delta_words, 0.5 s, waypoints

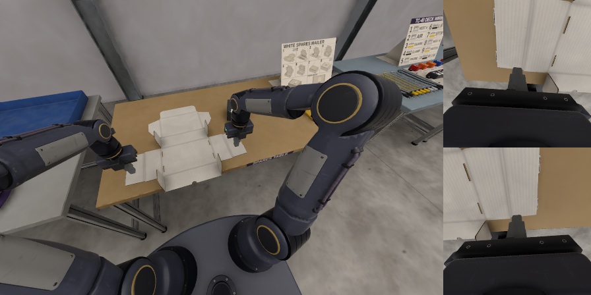R 68 527 434, -2 100 -1, 95 3 31, 0. L -362 527 294, 3 100 1, 95 -3 31, 0. Base. Head -18 52. Camera 597, 0 79 61, 100 0 0

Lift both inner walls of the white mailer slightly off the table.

R right 52 down 18 away 74 tipaway 1 tipright 3 open 1 L left 85 down 18 away 28 tipnear 1 tipleft 3 open 1 B500500500
